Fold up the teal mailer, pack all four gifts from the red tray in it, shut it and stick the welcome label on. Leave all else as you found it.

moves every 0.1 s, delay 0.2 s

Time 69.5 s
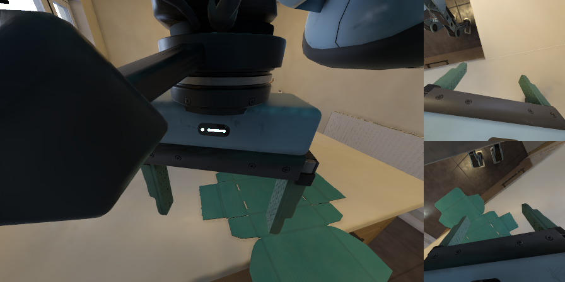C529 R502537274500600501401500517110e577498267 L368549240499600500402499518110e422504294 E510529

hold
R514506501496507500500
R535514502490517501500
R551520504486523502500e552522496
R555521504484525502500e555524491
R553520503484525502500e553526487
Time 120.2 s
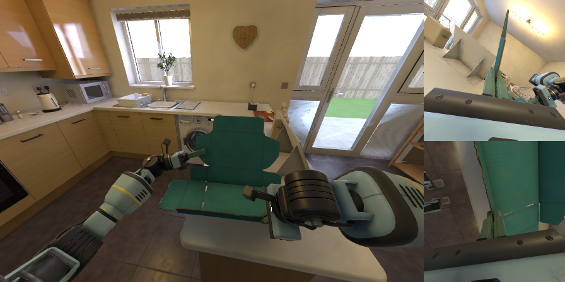C529 R539605311494592539513462592002e617562275 L494585374595478521509455411002e412607292 E510529

R497538491498502499500e496519499 L504540501494495505500
R499532496e498516498 L503534505493494506500
R500526499e498513498 L501528505495495504500
R500520500498499499500e499509499 L500520502499498502521
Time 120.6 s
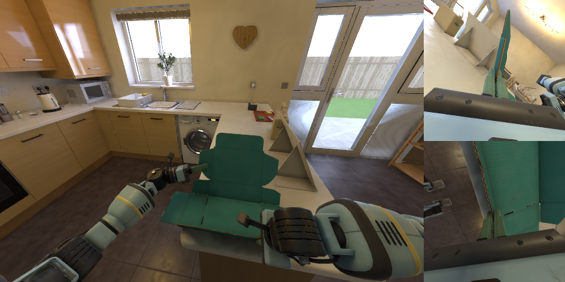C529 R538622307496592538516463591002e616571274 L496603374595488528518448416002e412611288 E510529

R501511502491499499500e498501502 L500510501
R501503505484500501500e498495504 L500504500500500500535
R501499507481500502500e498492505
R501499507482500502500e496494506
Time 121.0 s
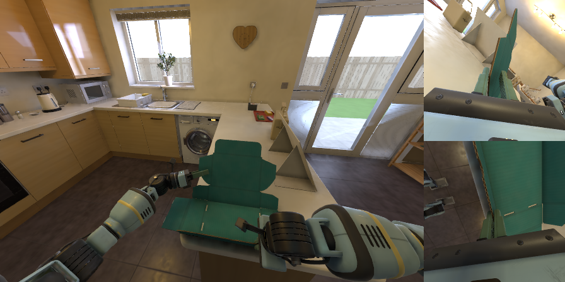C529 R538627309494596528516473595002e615572274 L496608375595489530520448417037e414612288 E510529

R501499505488500501500e497497504
Re499499502
hold
R500500500
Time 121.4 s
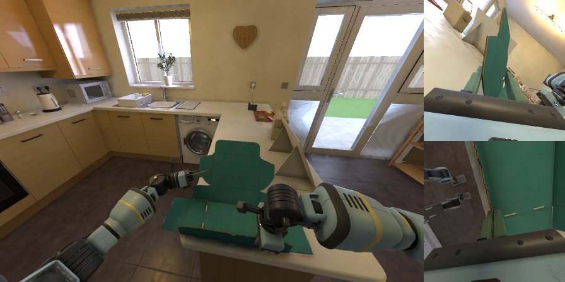C529 R538626310492599511516490598002e614571275 L496609375595489530520447417045e414612287 E510529

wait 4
L500499501
hold
hold
hold
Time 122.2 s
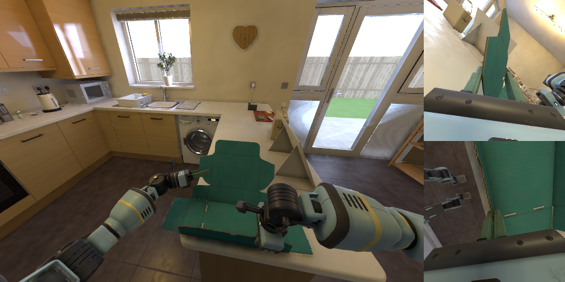C529 R538626310492599511516490598002e614571276 L496608375595489530520448417045e414612288 E510529

E494509
E479531
E462558
E451575
E454570
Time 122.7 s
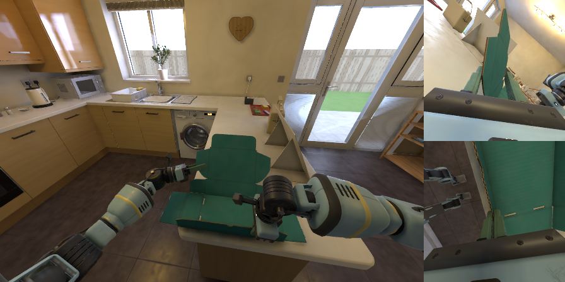C535 R532624313491599511510490599002e611568284 L486606375593489536526448419045e410610282 E506535

hold
hold
hold
hold
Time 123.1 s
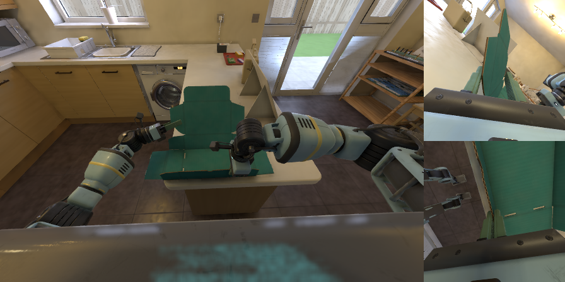C549 R519619320489599509494490599002e600563303 L463601374586489550538448424046e402605270 E497548

hold
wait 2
R500502507485500498500 L486501494
R499503514471500497500 L472503489500500501496
R499504516466500496500 L469507489501502503500
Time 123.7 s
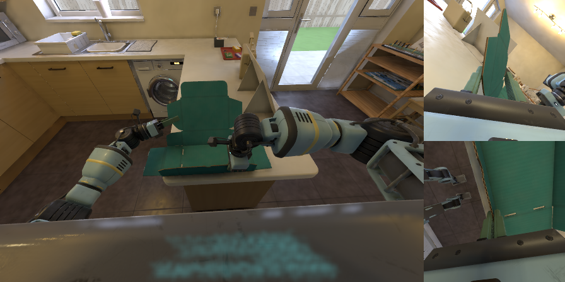C549 R518618320489599507493492599002e599563304 L462601373586489550538448424045e401605269 E497549

R498505514467501496500 L475508491503504506490
R499504509479501498500 L484514493506508513500
R500503503 L490520495509513520489
R501501496510500500500 L494522496511515523500
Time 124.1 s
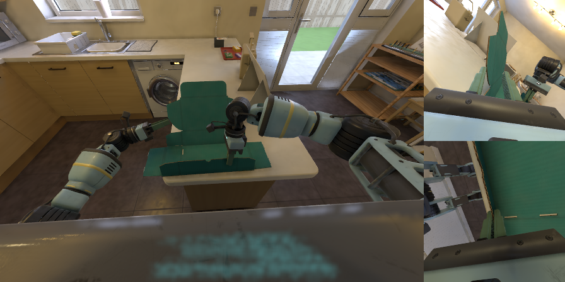C549 R518619326493591460494540592002e587565308 L450604369588494547539453421031e395602267 E497549

R502499491524500501500 L495523496511515523490
R502500487531500502500 L494524496511515523500
R503502486533499502510 L493525497511516523490
R502503486533500503506 L492526499512516524500
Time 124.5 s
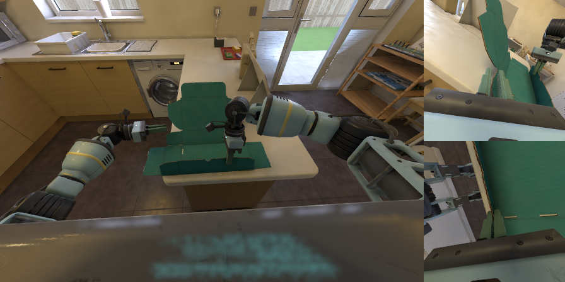C549 R518619324492598481494519598002e595563306 L448613367594518528532479408010e395594276 E497549

R502504487530500503530 L492525499512516525500
R501501489520500502500 L494518499509512519500
R500496492509500501540
R499485495503500501526
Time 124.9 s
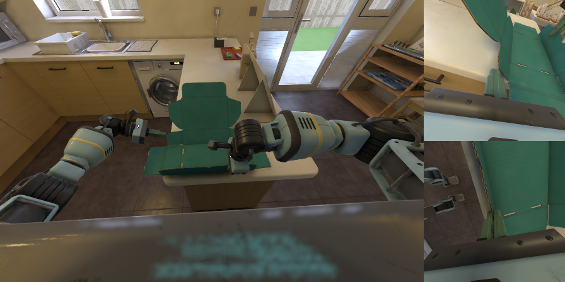C549 R518619319489596527494472596011e601563303 L445624366588547512512504401000e396587283 E497549

R498474497501500500528 L500500500
R495476510497500497500
R490487530489501495517
R487496544484501494500
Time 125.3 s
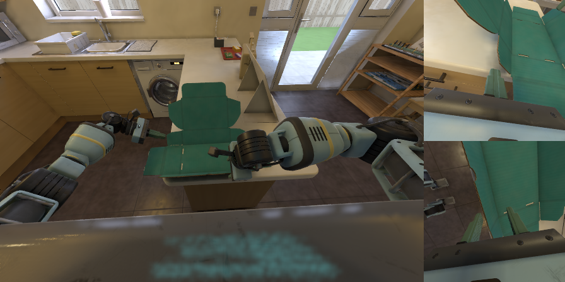C549 R518611317488594532494467594060e600559304 L444625366586550511510506401000e396587283 E497549

R486498548483501494510
R488503542485501495500
R491512534487501496500
R494526523492500497500
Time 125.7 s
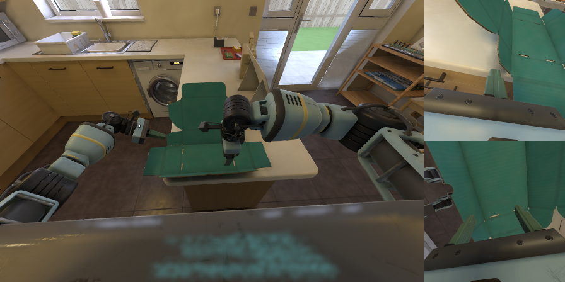C549 R512609335497599510493490599085e587556310 L444625366586550511510506401000e397587283 E497549

R498540510
R500544502500500500500
R501538500 L500500500
R501525500
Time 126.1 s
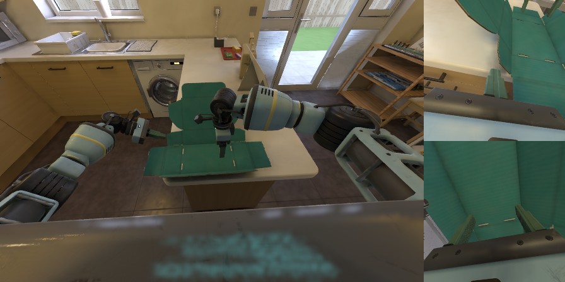C549 R510622343500600499493501600085e579563310 L444625366586550511510506401000e397587283 E497549

R500512500
hold
hold
R500505499
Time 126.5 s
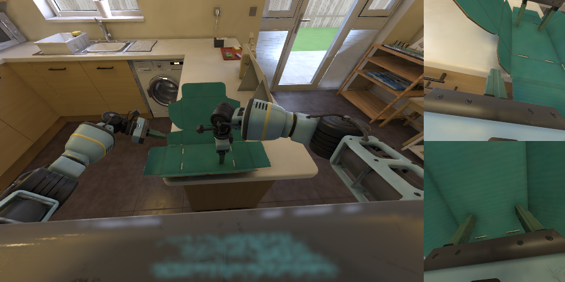C549 R510629344500600500493500600084e579565310 L444625366586550512510506401000e397587284 E497549

hold
R500506499
R500508499
R500509499
R500511499
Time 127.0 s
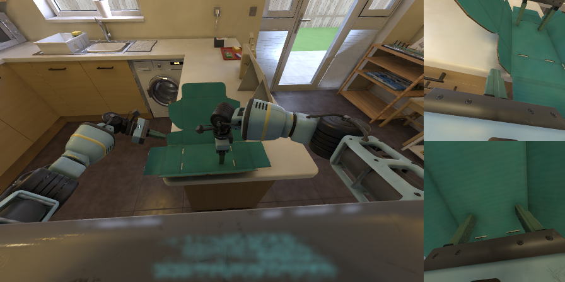C549 R510629344500600500493500600084e579565310 L444625366586550511510506401000e397587283 E497549

hold
hold
L515498501501499501500
R500512499 L529495499502498502500
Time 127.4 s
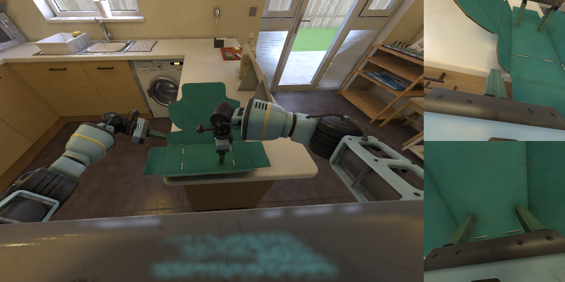C549 R510629344500600500493500600084e579565311 L444625366586550511510506401000e397587284 E497549

L530489492504498504500
R500511499 L523482486506497506500
L521480482506496507500
L524483482507495507500
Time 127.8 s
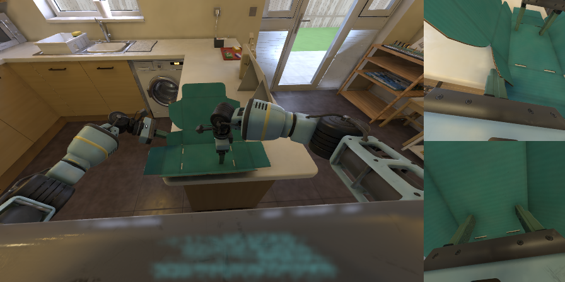C549 R510629344500600500494500600084e579565311 L455620362582554517513512402000e392589278 E497549

L527485485508496505500
L529490488508496503500
L531498495507496501500
L533506501507497500500
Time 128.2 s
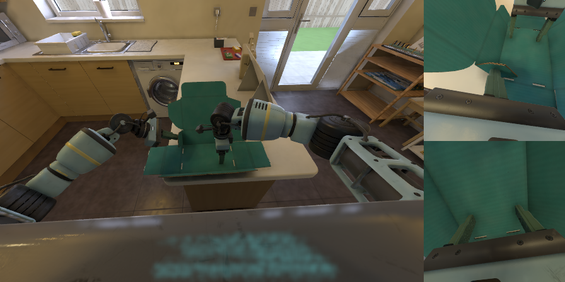C549 R510629344500600500494500600084e579565310 L466615355576558529518523405000e386589273 E497549

L531512509506498500500
L527516515505498500500
L517514515
L507509510
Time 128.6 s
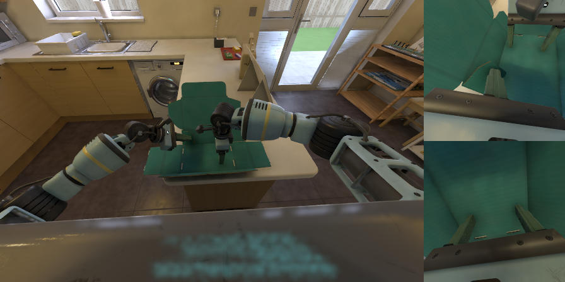C549 R510629344500600500494500600084e579565310 L479619358574556537522532408000e393593275 E497549

L491495498498501500500
L477484486496502500500
L466482486494502500500
L461489494492503499500
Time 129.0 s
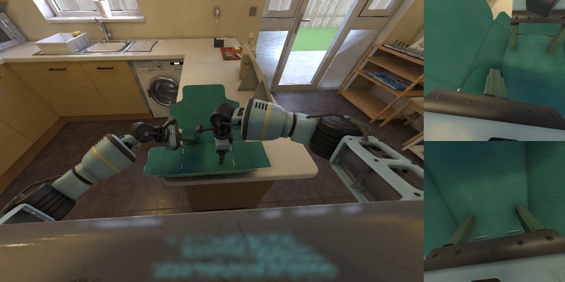C549 R510629344500600500494500600084e579565310 L476617357575556535521530407000e391592275 E497549

R500512499 L461499506491505498500
L463507510492505496500
L469505493497503496500
L474501472502500496500
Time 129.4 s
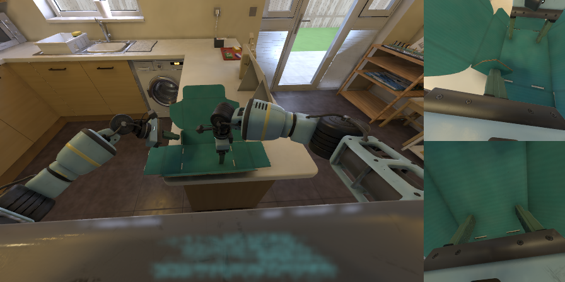C549 R510629344500600500494500600084e579565310 L460616357578557524516519403000e386588273 E497549

L477498460504498497500
L480499458504498497500
L487503458504499497500
L493507456503499497500
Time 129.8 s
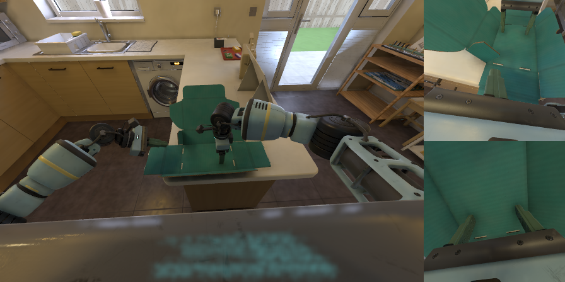C549 R510629344500600500494500600084e579565311 L450615342580552528519522404000e374588257 E497549

L497510455503499497500
L500511455503499497500
L501511456503499497500
L502512459502500498500
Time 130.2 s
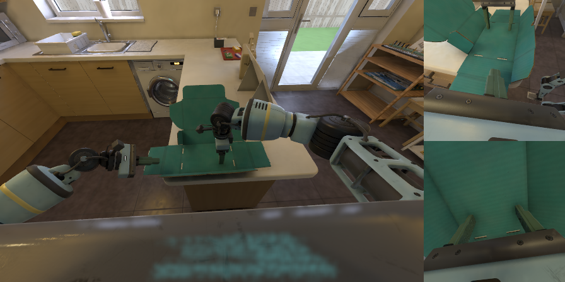C549 R510629344500600500494500600084e579565311 L448619322582548532522526406000e365583238 E497549

L507514476
L513513496498501500500
L519506511495502501500
L525501518492504503500
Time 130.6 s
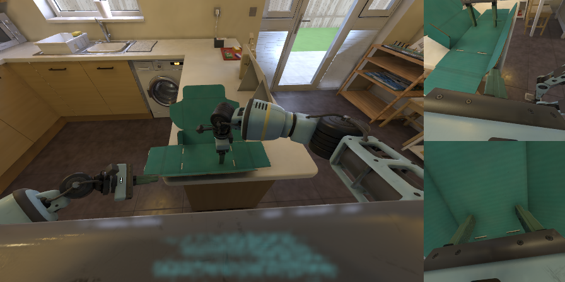C549 R511629344500600500494500600084e579565311 L451624311582546533522528407000e363581232 E497549

L526495524488505505500
R501501503500500500500 L500502502499500501500
hold
hold
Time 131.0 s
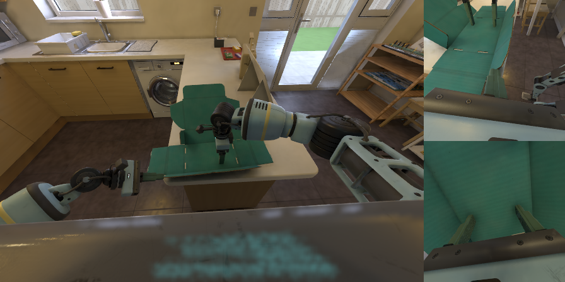C549 R510629343500600500493500600084e579565310 L454623313583548529520524405000e364584235 E497549

hold
hold
hold
R501504500
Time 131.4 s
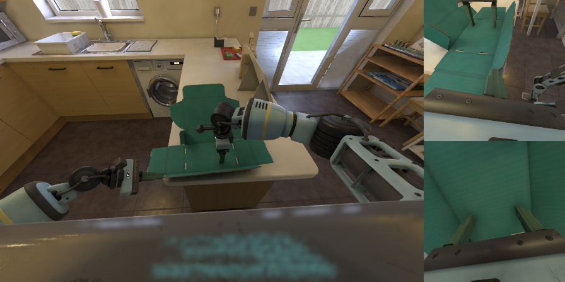C549 R511629344500600500493500600085e579565310 L454623313582548529520524405000e364583235 E497549

R501507500
R501509499
R501512499
R501513499
hold
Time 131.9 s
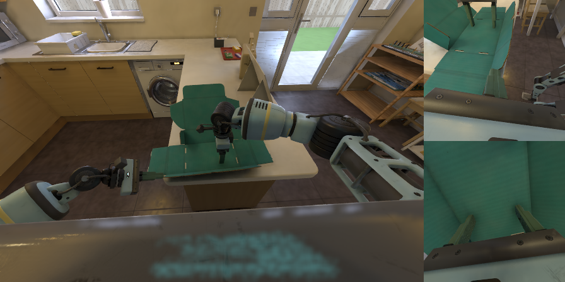C549 R511629345500600500493500600084e579565310 L454623314582548529520524405000e365583236 E497549

R501514499
hold
hold
L491500500
L483500498
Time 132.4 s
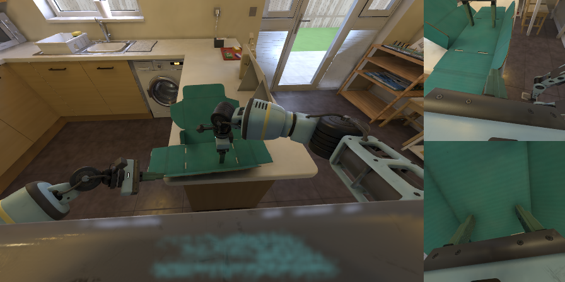C549 R511629345500600500493500600084e579565311 L454623314582548529520524405000e365584236 E497549

R501513499 L487502494502498499500
L498504491503496498500
L507506488503495499500
R501512499 L513506487503495499500
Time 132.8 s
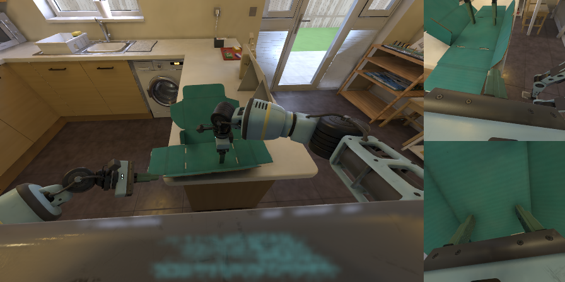C549 R511629345500600500493500600084e579565311 L449624311582547532522525406000e362580231 E497549

L517504492503497499500
L519501500
L521499504
L520499506499500500500
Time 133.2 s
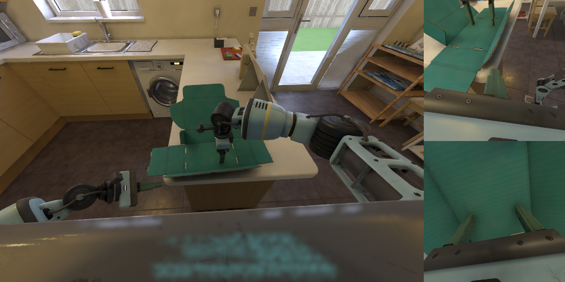C549 R511629345500600500493500600084e579565311 L455626307581545538528529408000e363581230 E497549

L512497516495502501500
L505494527490504503500
L504491530488506504500
R500513499 L507492529486506505500
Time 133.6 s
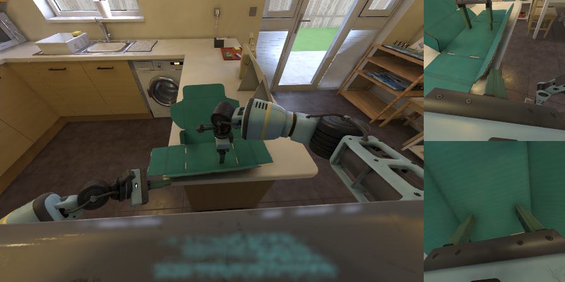C549 R511629345500600500493500600084e579565311 L462624312581547535526525407000e367587238 E497549

L513490527484507505500
L515486523483507505500
L519487519483507503500
L525492517484508501500
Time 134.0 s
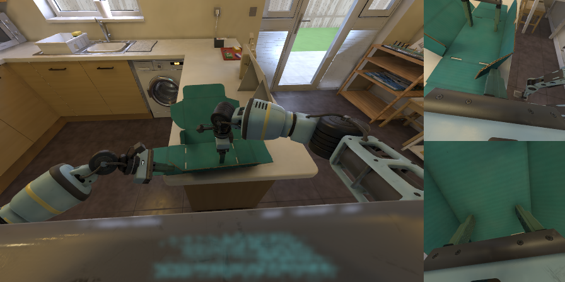C549 R510629345500600500493500600084e578565310 L465619322580558515514505401000e375590256 E497549

L530499511484508499500
L532505504484508498500
L531510496486507498500
L528513490489505499500
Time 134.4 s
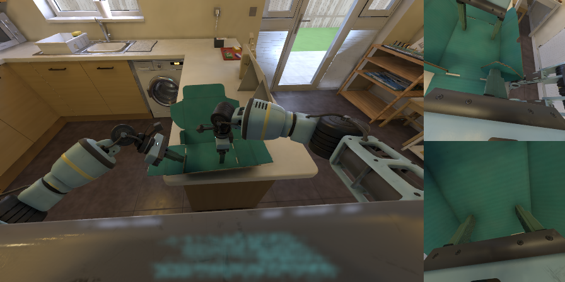C549 R511629345500600500493500600084e579565311 L476617327580559490502481402000e388592272 E497549

L520512488493503499500
L509507492498501499500
L490497505504498500500
L474488516509495502500
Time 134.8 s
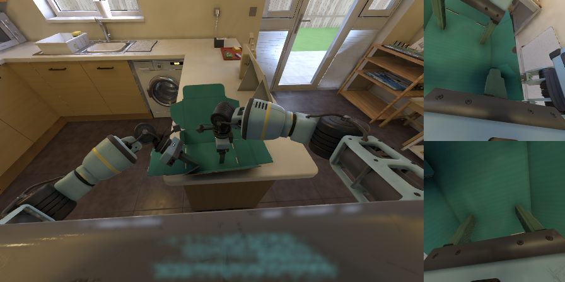C549 R511629345500600500493500600084e579565311 L487621323580555477495468406000e395595275 E497549

L463486515514493503500
L461492505518491502500
L463501492520490500500
L468507486520492500500
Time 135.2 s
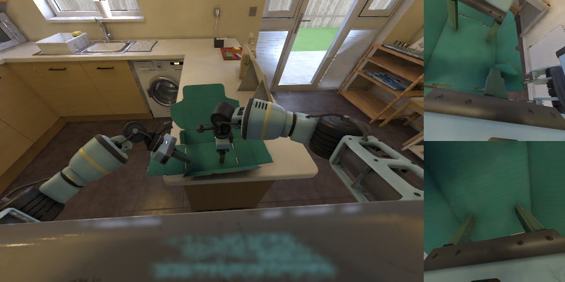C549 R511629345500600500493500600084e579565310 L475617327580560492503483402000e383591268 E497549

L479501495519503508500
L490492509518515518500
L495487517517520523500
L495488517516520524510
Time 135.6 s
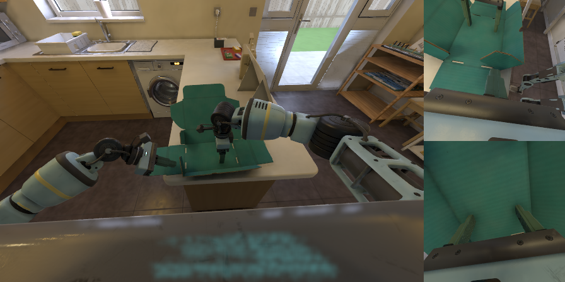C549 R511629345500600500493500600084e579565311 L464617324575565513505514401000e375587260 E497549

L496490514517520524507
L499492512517520524515
L501495511517520524500
L502496510517520524521
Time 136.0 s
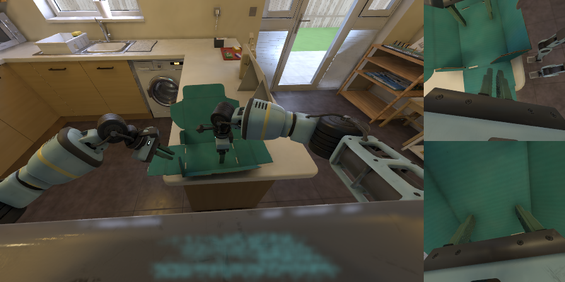C549 R511629345500600500493500600084e579565311 L462612330552584513468533411005e379580273 E497549

L503497508516520524500
L504498507517520524515
L506498507517520523500
L506498507517520523515
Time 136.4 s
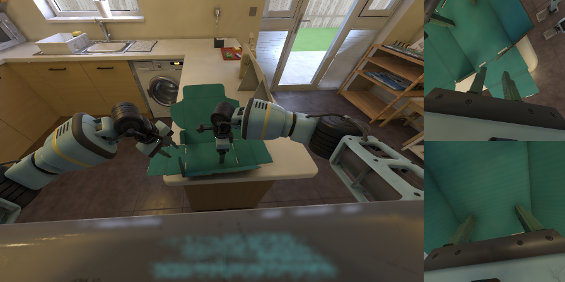C549 R511629345500600500493500600084e579565311 L464610333525594524431535436040e386575282 E497549

L506498507517520524500
L506499506517520524512
L507502504515518522500
L506506501513515518500
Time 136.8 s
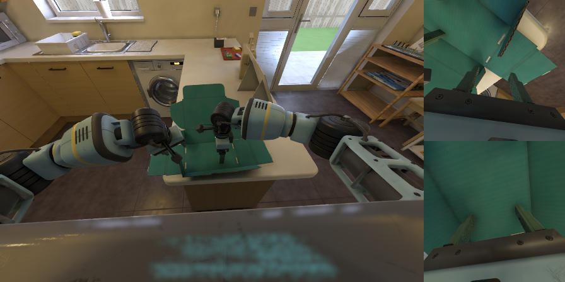C549 R511629345500600500493500600084e579565311 L466609336503589545407518468069e392571289 E497549

L505514495508509511500
L504522490504504504500
L504528486
L503529486
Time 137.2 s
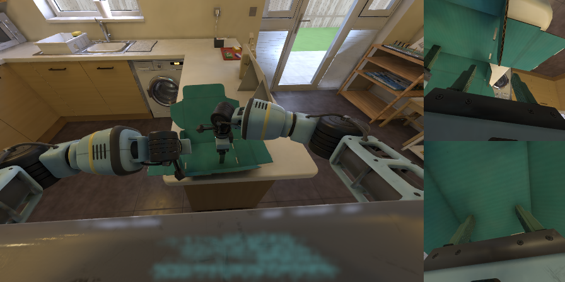C549 R511629345500600500493500600084e579565311 L469613334493580559401500488074e396573291 E497549

L502519491
hold
hold
hold
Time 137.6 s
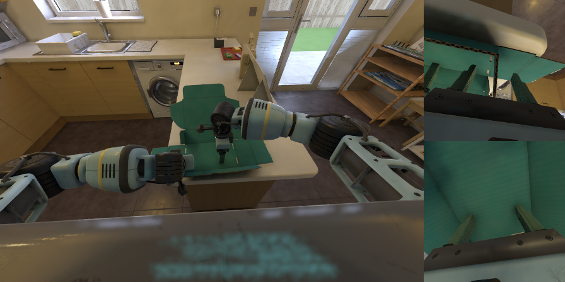C549 R511629345500600500493500600084e579565311 L470622329493580560401500489074e396577289 E497549

hold
hold
L499502503
hold
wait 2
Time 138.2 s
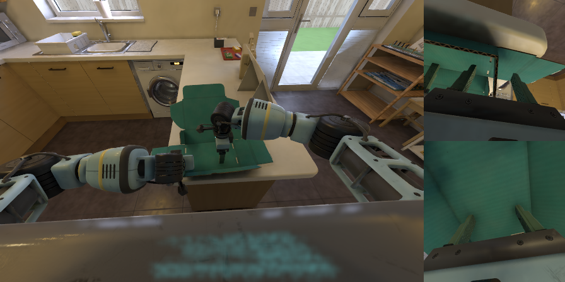C549 R511629345500600500493500600084e579565311 L470622330493580560401500488074e396577289 E497549

L502507504
L504512508500499500500
L504510514
L502505519
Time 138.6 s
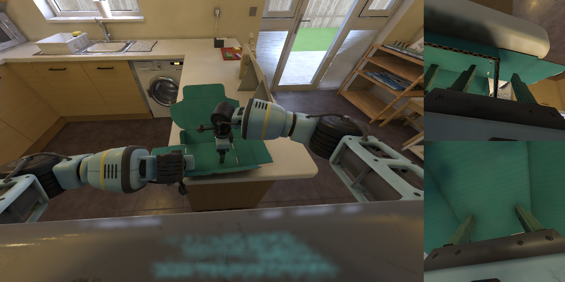C549 R511629345500600500493500600084e579565311 L470625331493580560401500488074e398578289 E497549

L499502524
L497504526
L498507524
L499509520
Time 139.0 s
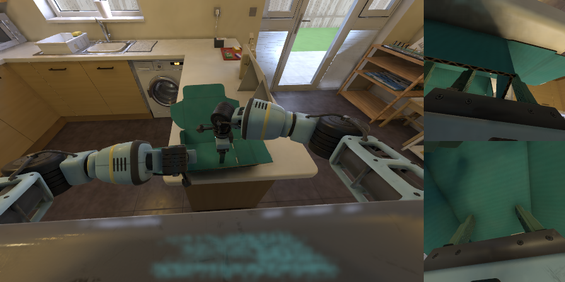C549 R511629345500600500493500600084e579565311 L471626340493580559401500487074e399577291 E497549

L500512513
L500513508
hold
hold
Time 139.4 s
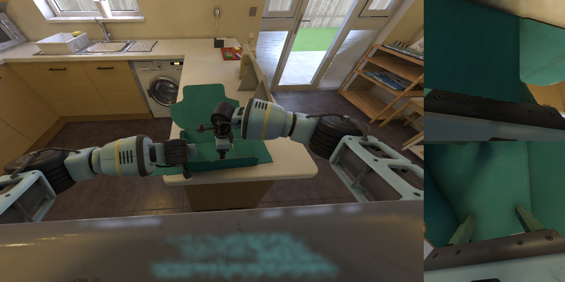C549 R511629345500600500493500600084e579565311 L471628346493580559401501488074e400577292 E497549

L500509502
hold
R501500502
R506492502
R514484503500500501465
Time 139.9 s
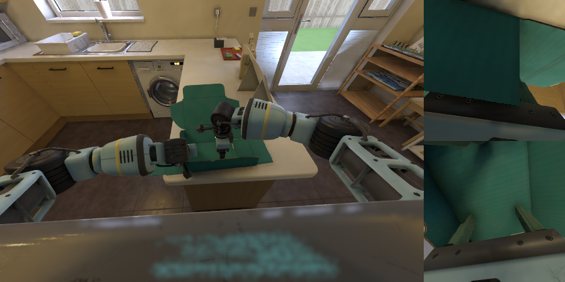C549 R511629345500600500493500600084e579565311 L471628345494581558401501488074e400577292 E497549

R526481507502500508500
R536485512504499516460
R544490516505499520460
R545492519506499521460
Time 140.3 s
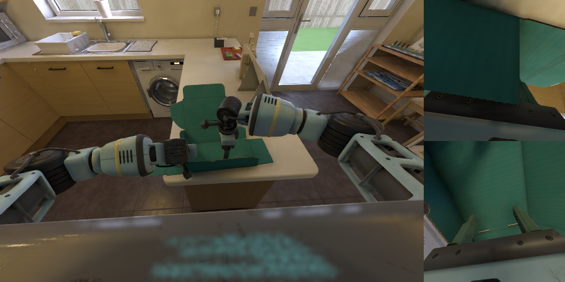C549 R519623346493600502493497600060e594563307 L471628345494581559401501488074e401577292 E497549

R542496523506499522461
R539500527506499524500
R537503532507499526500
R535505536508499527500
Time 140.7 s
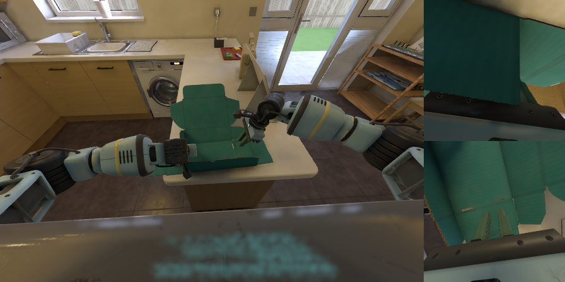C549 R537619355462592511494486599003e615566293 L471628345494581559401501488074e400577292 E497549

R524507538508499525500
R511509539507499523500
R495510538506499520500
R485511536505499516500
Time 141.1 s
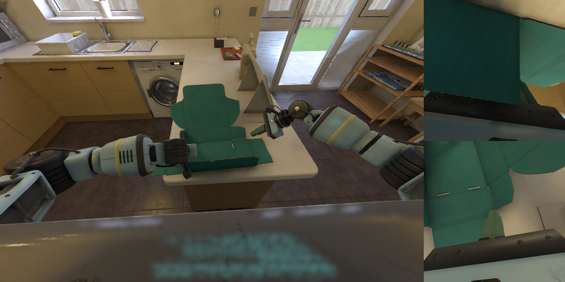C549 R550621370430569519500473596000e615576289 L471628345494581559401501488074e400577292 E497549

R476508523503500510500
R471503506
R475496490499499500500
R481491479497498498500
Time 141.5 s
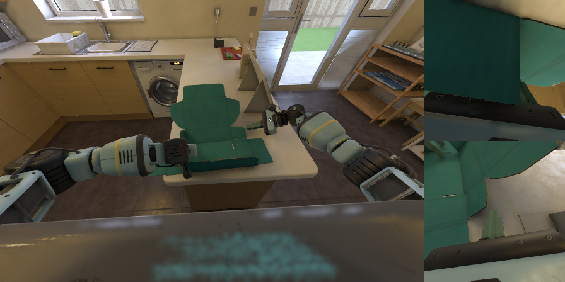C549 R544624381418552523506468595000e603582294 L471628345494581558401501488074e400577291 E497549

R484489473495497497500
R484487473494496497500
R481483477493496497500
R478484480494497497500
